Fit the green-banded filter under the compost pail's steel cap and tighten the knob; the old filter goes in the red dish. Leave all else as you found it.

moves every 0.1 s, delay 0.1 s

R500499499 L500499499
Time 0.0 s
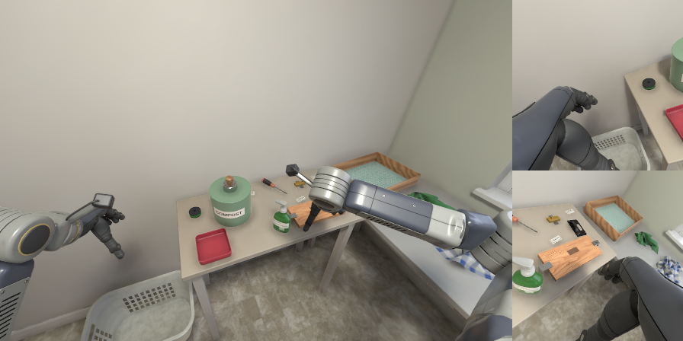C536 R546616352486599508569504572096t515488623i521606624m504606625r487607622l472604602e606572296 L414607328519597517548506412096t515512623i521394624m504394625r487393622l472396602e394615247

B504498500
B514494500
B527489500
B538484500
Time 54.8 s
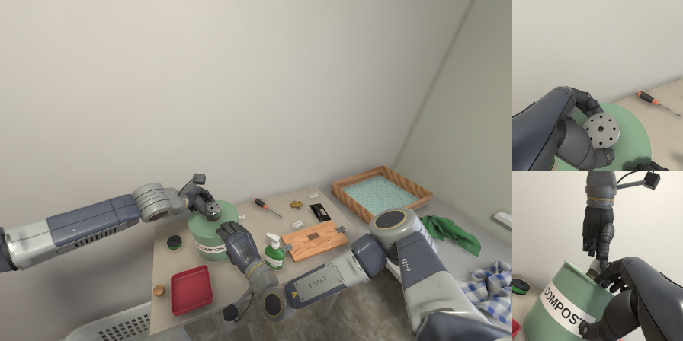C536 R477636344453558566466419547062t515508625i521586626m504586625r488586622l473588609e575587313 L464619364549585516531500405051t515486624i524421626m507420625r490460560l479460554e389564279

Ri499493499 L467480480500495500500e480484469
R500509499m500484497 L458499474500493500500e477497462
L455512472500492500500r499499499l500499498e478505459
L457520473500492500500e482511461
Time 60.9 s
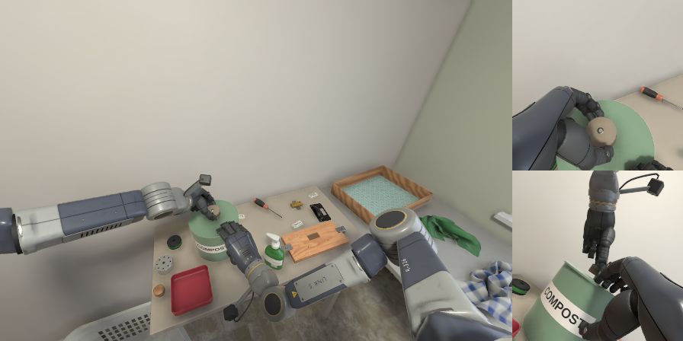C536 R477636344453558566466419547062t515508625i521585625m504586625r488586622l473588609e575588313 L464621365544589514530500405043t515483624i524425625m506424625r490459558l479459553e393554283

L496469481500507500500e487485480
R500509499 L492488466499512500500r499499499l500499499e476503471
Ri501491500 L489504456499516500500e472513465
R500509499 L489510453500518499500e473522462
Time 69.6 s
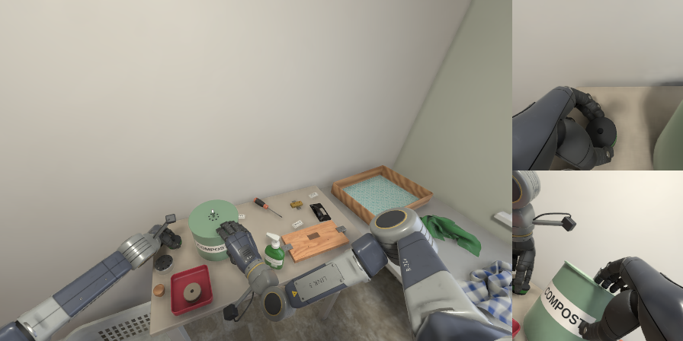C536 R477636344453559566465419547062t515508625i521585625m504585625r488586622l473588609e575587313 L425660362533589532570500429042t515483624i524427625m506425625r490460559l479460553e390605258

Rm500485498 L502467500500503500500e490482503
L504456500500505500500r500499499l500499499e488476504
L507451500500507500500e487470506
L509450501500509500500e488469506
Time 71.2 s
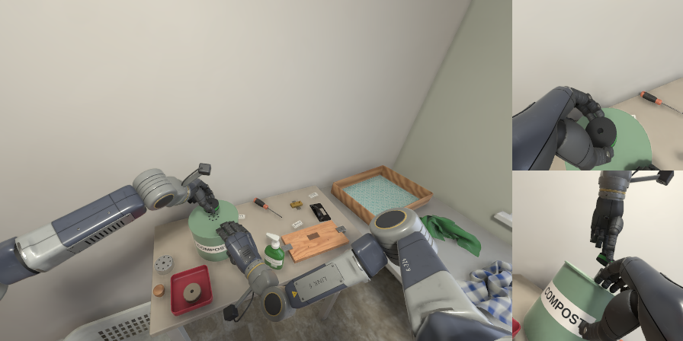C536 R476636344453559566465419547062t515508625i521585625m504586625r488586622l473588609e575587313 L464615365542590514530500405042t515483624i524427625m506425625r490458556l478458551e391577280

hold
hold
Ri501492500 L500505500
Rm501485498 L500512501499500500500
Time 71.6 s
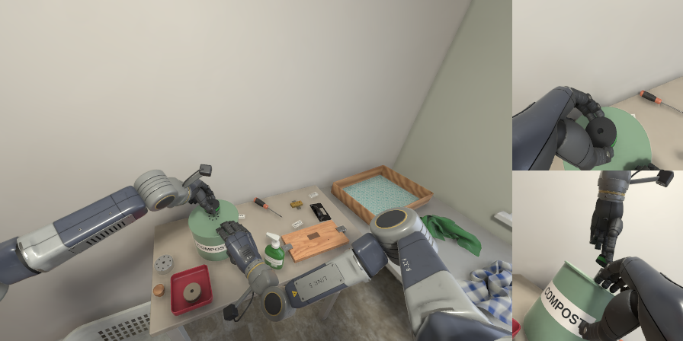C536 R477636344453559566465419547062t515508625i521585625m504585625r488586622l473588609e575587313 L465615365542590514530501405042t515483624i524427625m506425625r490458556l478458551e392577280

L500516501
L500516500
Ri500492500 L500516499
L500514500
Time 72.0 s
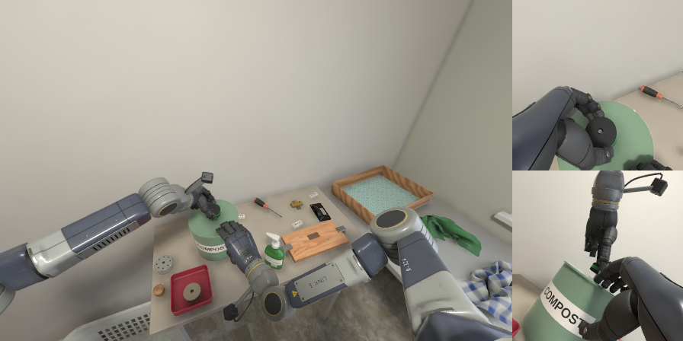C536 R477636344453559566466419547062t515508625i522585625m504585625r488586622l473588609e575587313 L465623365542590513530500405042t515483624i524427625m506425625r490458556l478458551e392582280

Ri499492500 L500508500
hold
hold
hold
L500500500500499500500t500486498i499507499m500506499r500499500e500497501
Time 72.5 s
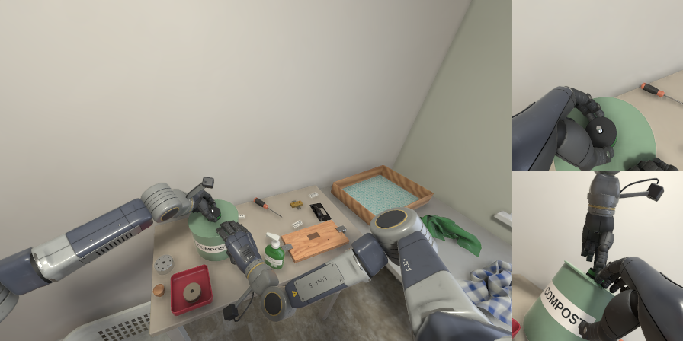C536 R477636344453559566466419547062t515508625i521585625m504586625r488586622l473588609e575587313 L465625365542590513530500405042t515483624i524427625m506425625r490458556l478458551e392583279

L500500500500497500500t500495500i500502500m500502500r500499500
L501500499500496500500t500501500i500499500m500499500r500501500
L501498499500497500500t500502500i500498500m500498500r500501500
L500489500t500503500i500497500m500497500
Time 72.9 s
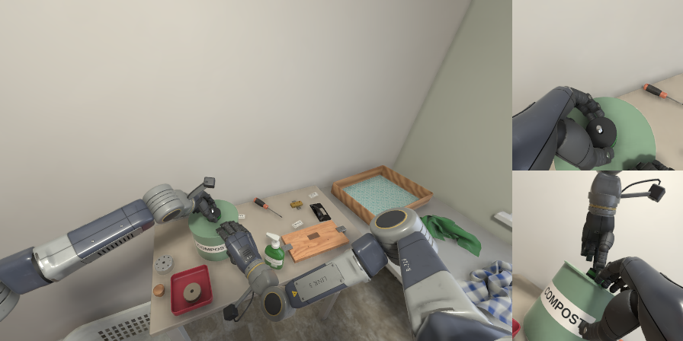C536 R477636344453559566466419547062t515508625i521585625m504586625r488586622l473588609e575587313 L465625365542590515534499406045t515485625i524425626m506424626r490458556l478458551e393583280

Rm500484499 L499478499500499499500t501500500i500499500m500500499
L492473494502498496500t500504500i500494500m500495500r500500501l500501501e490492491
L483476489504498491500t500508500i500489500m500490500r500502503e482501477
L473492485506497487500r500501506l501502505e477517461
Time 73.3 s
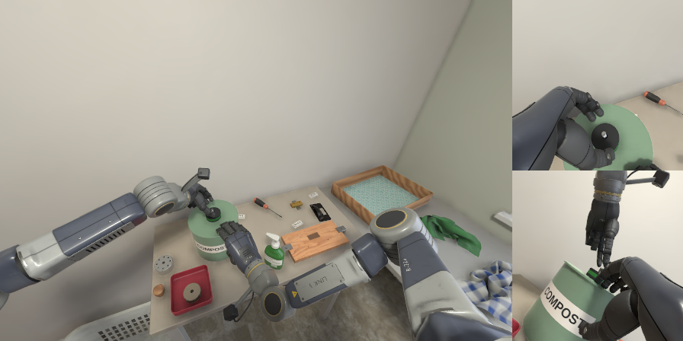C536 R476636344453559566466419547062t515508625i521585625m504586626r488586622l473588609e575587313 L461615362547586519537500407056t515489625i524418626m506418625r490459557l478459551e388581275

L468509481507495485500r500501504l501501503e478532448
Rm500484498 L463520478506494485500m500498500r500500503l501501506e484538440
L461526476505493488500r500500502e491536438
L463531476502493494500r500500502l500501504
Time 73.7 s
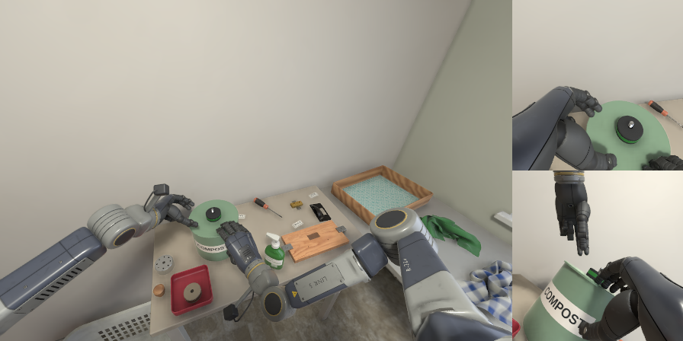C536 R477636344453559566465419547062t515508625i521585625m504585626r488586622l473588609e575587313 L446621354561573531545500411066t515494625i524413626m506413625r490460562l479460558e381595250

Rm500485497 L466534478499493499500r500500502
L469537481496493505500r500500502
L472539482494493510500r500500502e503509479
L474540483493493512500r500500502
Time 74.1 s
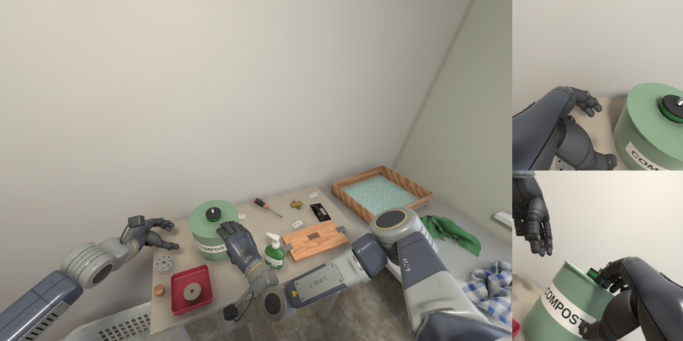C536 R477636344453559566465419547062t515508625i521585625m504585625r488586622l473588609e575587313 L433635346556575534553499415067t515495625i524413626m506413625r490460565l478461559e382602237

L476538485493494511500
L484532490494496508500
L493524495497498504500
Rm501485498 L498514498
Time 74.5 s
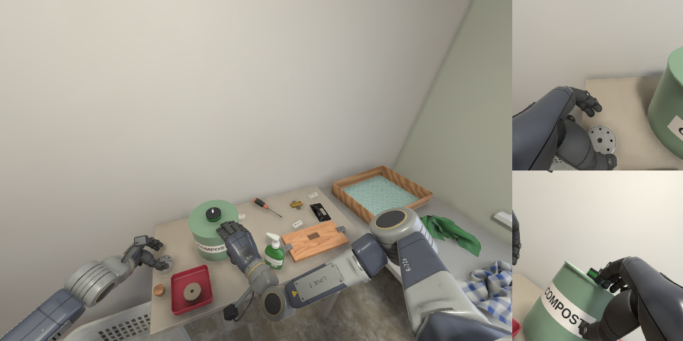C536 R477636344453559566465419547062t515508625i521585625m504585625r488586622l473588609e575587313 L424651341543585531559500420067t515495625i524413626m506413625r490460566l478461559e385606232

hold
hold
hold
L501506501e500500502
L501513501500500501500
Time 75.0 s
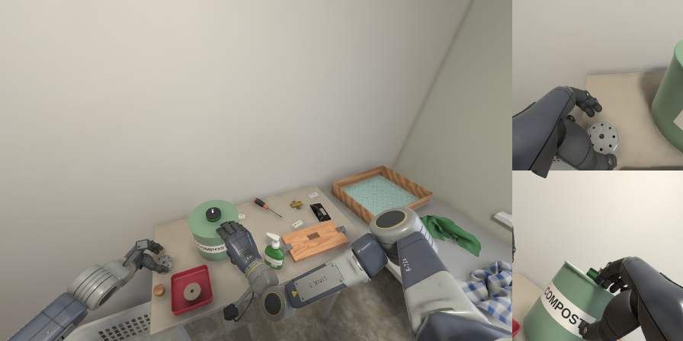C536 R477636344453559566465419547062t515508625i521585625m504585625r488586622l473588609e575587313 L424653340542585531560500420067t515495625i524413626m506413625r490460566l478461559e386608231

L500515500
L500513499t500497500i500503500m500504500
Ri500493500 L500508500t500489500i500511500m500512500
L501504500i500511500
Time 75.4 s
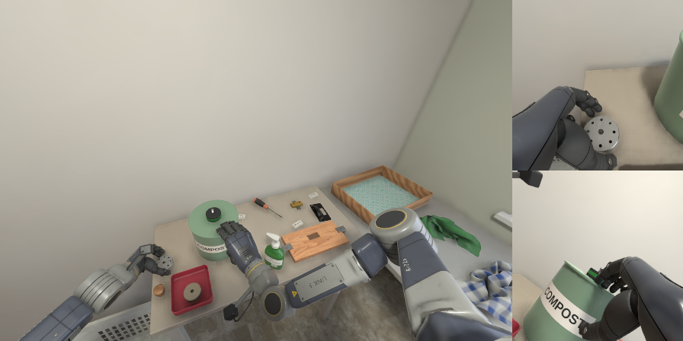C536 R477636344453559566465419547062t515508625i521585625m504585625r488586622l473588609e575587313 L424659340541586531560500420066t515494625i524413626m506413625r490460566l478461559e387610231

Lt500491500i500504500m500505500
Lt500498499i499501499m500502499
Rm500485498 Lt501489499i499505499m500506498r500500498l501500498
Lt501481497i499510498m499510497r500500497
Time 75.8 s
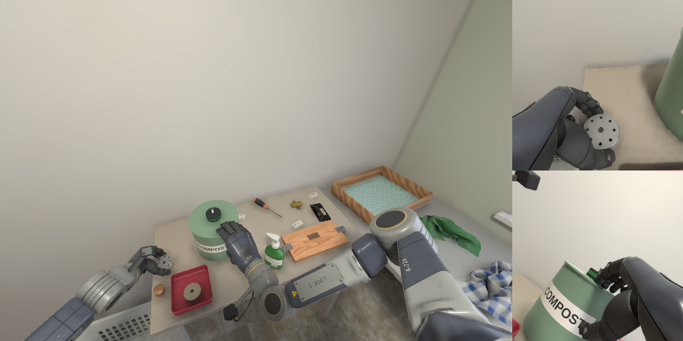C536 R477636344453559566465419547062t515508625i521585625m504585625r488586622l473588609e575587313 L424660340541586531560500420054t515489624i524420625m507420625r490460566l478461559e388611231

L500500500t501478497i499510499m499511498r500500497l501499497
Lt501477497i499512499m500512498r500500497
L500498500r500500497l501500498
L501488500r500500497l500500498
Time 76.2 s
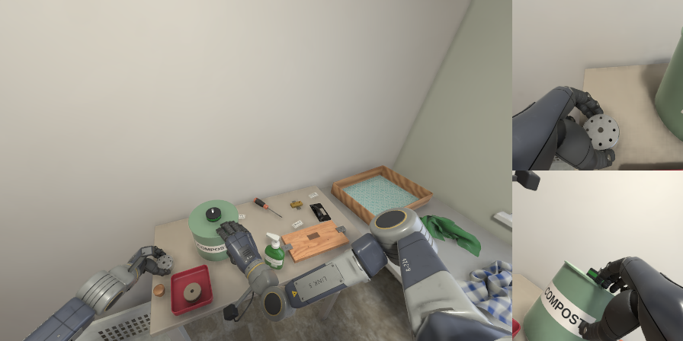C536 R477636344453559566465419547062t515508625i521585625m504585625r488586622l473588609e575587313 L424660340541586531560500420051t515488624i524422625m506422625r490460562l479460556e388610231

L502475501500501500500t501477496r500500497l500500498e490487506
L506461504500503500500e485478512
L511452507500505500500r500499497l500499498e484473518
L515448509500506500500e485470523
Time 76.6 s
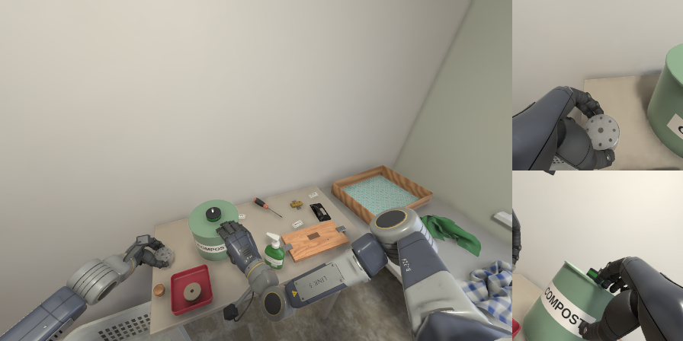C536 R477636344453559566465419547062t515508625i521585625m504585625r488586622l473588609e575587313 L426647342542586530557500418051t515488624i524422626m506422625r490460559l479460554e384605233

L518448510500507500500e487469526
L522451513500508500500r500499499l500499498e491470530
L526455517500508500500e496472535
L532461520500508500500e502475540
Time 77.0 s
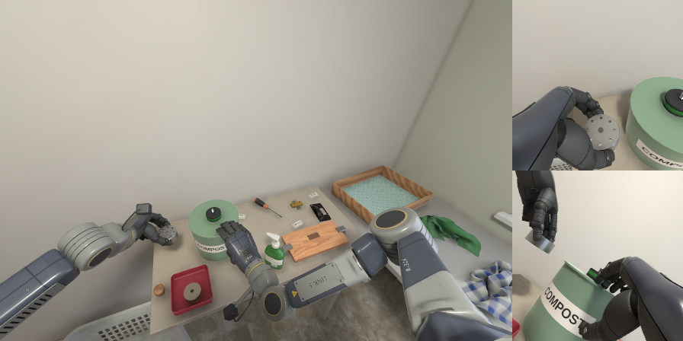C536 R477636344453559566465419547062t515508625i521585625m504585625r488586622l473588609e575587313 L434625347545586525548500412051t515488624i524422626m507422625r490459557l478459552e379592244

L538468523500508500500r499499499e508479544
L542477526501508500500e514485545
L544486527501508500500e519490544
L543497526500507500500e522493541
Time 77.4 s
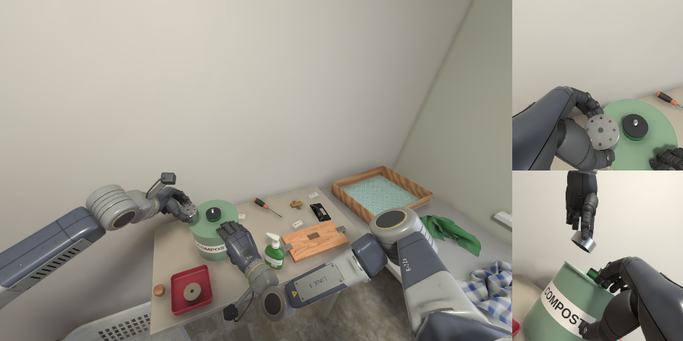C536 R477636344453559566465419547062t515508625i521585625m504585625r488586622l473588609e575587313 L451613357547586519537501407051t515488624i524422626m507422625r490458556l478458551e382583263

L538506522500505500500
L524515514501503500500
L510519506
L502513501
